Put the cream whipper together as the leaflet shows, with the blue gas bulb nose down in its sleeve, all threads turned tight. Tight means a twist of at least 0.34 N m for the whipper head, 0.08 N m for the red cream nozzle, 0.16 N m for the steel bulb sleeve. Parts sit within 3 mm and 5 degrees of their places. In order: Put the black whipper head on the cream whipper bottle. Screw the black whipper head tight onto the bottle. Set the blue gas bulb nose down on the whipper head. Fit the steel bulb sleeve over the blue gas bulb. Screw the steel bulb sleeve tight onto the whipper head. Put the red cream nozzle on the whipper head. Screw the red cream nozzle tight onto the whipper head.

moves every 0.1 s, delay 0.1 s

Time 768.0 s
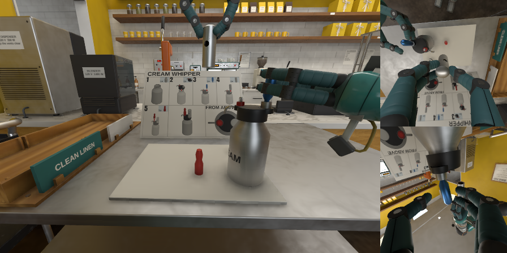C517 R541501321440486579421492439046t500468645i512531647m488532647e601531207 L511478334500600500401500516016t500517646i512485646m488483646e442429306 E525517

hold
hold
hold
R499500499503500495500t500505500i500495500m500495500e505495500
R498500498505501490500
R498500498506502488500i500495500m500495500
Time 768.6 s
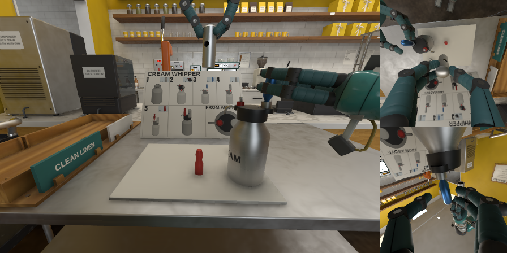C517 R541501321440487579421495439045t500469645i512530647m488531647e602530208 L511478334500600500401500516016t500517646i512485646m488483646e442429306 E525517

R498500499506502489500t500505500i500495500m500495500
R498500499503501493500t500505500i500495500m500495500
R499500500501500497500i500495500m500495500
Rt500505500i500495500m500495500
Rt500504500i500495500m500495500
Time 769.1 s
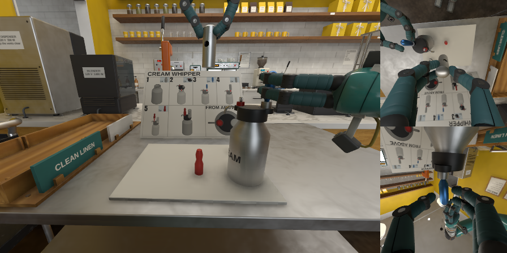C517 R540501320440490579420512441029t500477645i512522647m488523647e605527208 L511478334500600500401500516016t500517646i512485646m488483646e442429306 E525517

Rt500504500i500495500m500495500
Rt500504500i500495500m500495500
Rt500504500i500495500m500495500
Rt500504500i500499500m500495500
Rt500504500i500501500m500494500
